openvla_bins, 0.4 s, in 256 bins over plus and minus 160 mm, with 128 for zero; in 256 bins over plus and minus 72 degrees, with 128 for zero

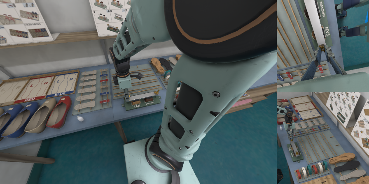R -73 29 583, 0 64 76, 26 74 -62, 16. Base. Camera 552, 0 -64 -77

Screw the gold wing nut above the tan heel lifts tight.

128 128 128 128 128 128 62 128 128 128
